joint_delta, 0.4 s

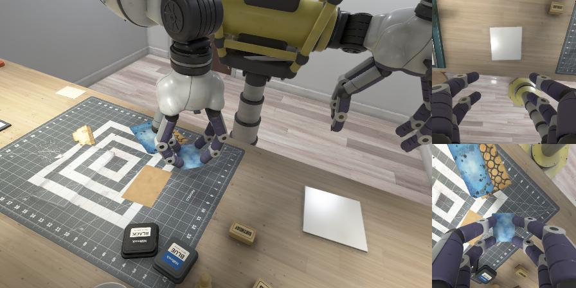R joints 114 19 -106 86 -67 84 119, 719 -77 80, -1 0 -100, -56 83 1, 38, tips 29 -30 235, 29 33 234, -29 34 235, -29 -34 235. L joints 119 49 -93 107 -67 102 -34, 606 341 214, 0 0 -100, -5 -100 0, 129, tips 29 78 235, 29 -78 235, -29 -77 235, -29 77 235. Torso joints 431. Camera 1177 93 537, -74 -16 -66, -29 95 9

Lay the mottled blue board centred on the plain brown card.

R498511450430505484664497t500501500i500498499m500498500r500503499 L500500500500500500500501t500499500i500500500m500500500r500501500
